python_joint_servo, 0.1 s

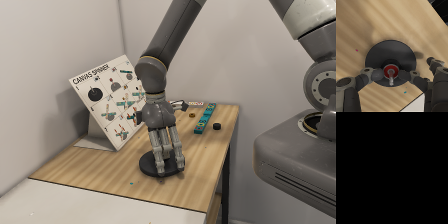R joints -1 32 24 119 -31 40 -131, 481 174 47, -3 0 -100, -94 33 3, 30, tips 0 -30 158, 30 95 176, 0 24 160, -30 95 176. Torso joints 758. Base. Camera -157 606 508, 74 -55 -39, -61 -79 -6
arm.servo_j([-0.026, 0.559, 0.417, 2.079, -0.547, 0.699, -2.288])
arm.gripper.move(0.030)
arm.move_thumb(0.000, -0.030, 0.158)
arm.move_index(0.030, 0.095, 0.176)
arm.move_middle(0.000, 0.024, 0.160)
arm.move_ring(-0.030, 0.095, 0.176)
torso.move(0.758)
base.move(0.000, 0.000, 0.000)

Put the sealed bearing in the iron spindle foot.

arm.servo_j([-0.026, 0.559, 0.417, 2.080, -0.548, 0.697, -2.287])
arm.gripper.move(0.035)
arm.move_thumb(0.000, -0.033, 0.158)
arm.move_middle(0.000, 0.027, 0.160)
arm.move_ring(-0.030, 0.094, 0.176)
